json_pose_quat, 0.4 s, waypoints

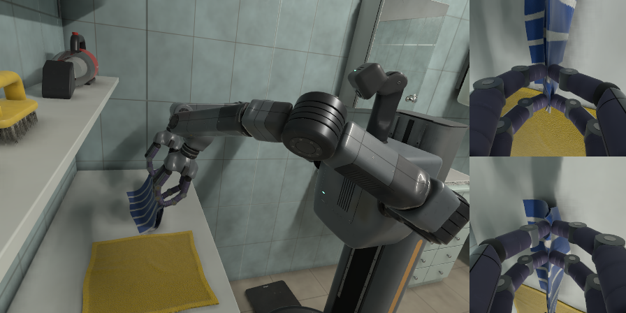R 644 -465 965, 40 13 -91, -91 -8 -42, 0, tips 22 -5 176, 22 13 176, -22 9 175, -22 -9 176. L 623 -249 964, 42 -5 -91, -91 -9 -41, 0, tips 22 8 176, 22 -10 176, -22 -7 176, -22 12 176. Camera 690 588 1445, -32 -88 -35, -95 30 11
{"right": {"position": [0.644, -0.465, 0.965], "rotation": [0.187, -0.728, 0.651, -0.111], "gripper": 0.000, "thumb": [0.022, -0.005, 0.176], "index": [0.022, 0.013, 0.176], "middle": [-0.022, 0.009, 0.175], "ring": [-0.022, -0.009, 0.176]}, "left": {"position": [0.623, -0.249, 0.964], "rotation": [0.127, -0.716, 0.664, -0.175], "gripper": 0.000, "thumb": [0.022, 0.008, 0.176], "index": [0.022, -0.010, 0.176], "middle": [-0.022, -0.007, 0.176], "ring": [-0.022, 0.012, 0.176]}}

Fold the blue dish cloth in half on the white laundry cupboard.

{"right": {"position": [0.598, -0.469, 0.929], "rotation": [0.201, -0.725, 0.647, -0.125], "thumb": [0.022, 0.019, 0.161], "index": [0.022, -0.024, 0.154], "middle": [-0.022, -0.027, 0.154], "ring": [-0.022, 0.028, 0.154]}, "left": {"position": [0.576, -0.253, 0.928], "rotation": [0.145, -0.712, 0.661, -0.187], "thumb": [0.022, -0.017, 0.162], "index": [0.022, 0.026, 0.155], "middle": [-0.022, 0.028, 0.154], "ring": [-0.022, -0.024, 0.155]}}
